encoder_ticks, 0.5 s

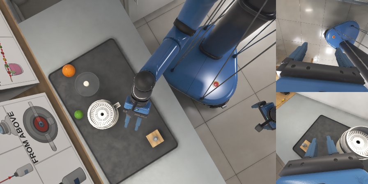R joints 5 4 114 14 -73 162, 598 -207 178, 72 17 -68, 25 -97 1, 32. L joints 16 -25 131 0 -104 131, 274 273 56, 3 1 -100, -54 -84 -2, 94. Torso joints 787. Base. Camera 577 -200 1354, -9 -5 -99, -51 86 1
2102,2093,3348,2208,1220,3892,32,2236,1763,3541,2049,860,3538,94,787,0,0,2048

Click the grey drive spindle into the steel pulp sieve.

1982,2068,3273,2219,1327,3878,32,2235,1763,3541,2049,860,3538,94,787,0,0,2048
